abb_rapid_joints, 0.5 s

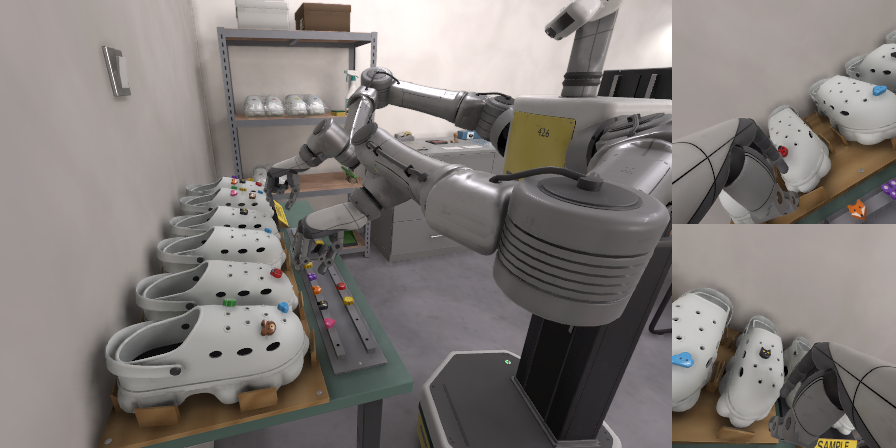R joints 96 54 -105 113 42 -68 108, 716 -154 123, 17 -5 -98, 97 -19 17, 15, tips 15 28 134, 16 73 135, 7 47 80, -11 43 71. L joints 69 59 -60 121 -141 88 -92, 617 171 106, 24 -1 -97, -94 -24 -23, 14, tips 15 -29 134, 16 -72 136, 7 -47 80, -11 -44 72. Torso joints 613. Camera 586 732 430, -3 -92 -39, -100 3 -1
T_ROB_R: MoveAbsJ [95.7,54.4,-104.5,113.5,42.5,-68.4,108.4], vmax, fine, tool0;
T_ROB_R: g_MoveTo 15.5;
T_ROB_R: Set_thumb [14.9,28.2,133.9];
T_ROB_R: Set_index [16.1,73.0,135.5];
T_ROB_R: Set_middle [7.0,46.8,79.9];
T_ROB_R: Set_ring [-11.0,43.5,71.3];
T_ROB_L: MoveAbsJ [69.3,59.1,-60.3,120.6,-141.5,88.5,-91.5], vmax, fine, tool0;
T_ROB_L: g_MoveTo 14.4;
T_ROB_L: Set_thumb [15.0,-29.1,134.4];
T_ROB_L: Set_index [16.3,-72.3,135.6];
T_ROB_L: Set_middle [6.8,-46.9,80.2];
T_ROB_L: Set_ring [-10.9,-43.6,71.6];
Set_torso [613.4];

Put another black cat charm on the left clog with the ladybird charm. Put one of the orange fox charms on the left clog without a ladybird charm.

T_ROB_R: MoveAbsJ [91.6,53.3,-104.6,114.7,49.0,-73.6,117.7], vmax, fine, tool0;
T_ROB_R: Set_thumb [15.0,28.2,133.9];
T_ROB_R: Set_index [16.0,73.0,135.4];
T_ROB_R: Set_middle [7.0,46.8,80.1];
T_ROB_R: Set_ring [-10.9,43.5,70.6];
T_ROB_L: MoveAbsJ [67.9,55.8,-62.2,115.0,-134.0,88.6,-95.1], vmax, fine, tool0;
T_ROB_L: g_MoveTo 14.5;
T_ROB_L: Set_thumb [14.9,-29.0,134.4];
T_ROB_L: Set_index [16.0,-72.4,135.6];
T_ROB_L: Set_middle [6.7,-47.5,80.3];
T_ROB_L: Set_ring [-10.9,-43.6,71.7];
